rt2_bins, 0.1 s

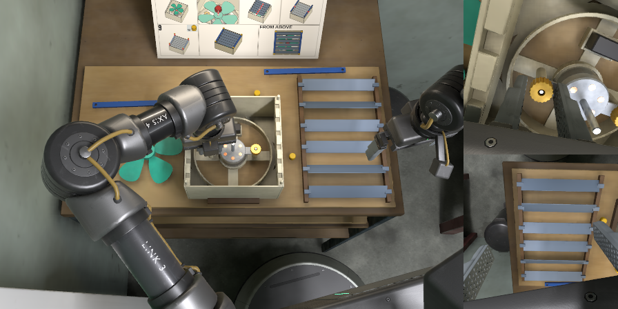R 355 -126 256, 0 0 -100, 0 100 0, 110. L 503 211 73, 0 0 -100, -10 -100 0, 31. Base. Camera 168 260 1045, 30 -9 -95, -25 -97 1

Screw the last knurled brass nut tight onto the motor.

0 128 128 128 128 128 128 0 128 128 128 128 128 168 184 128 128 128
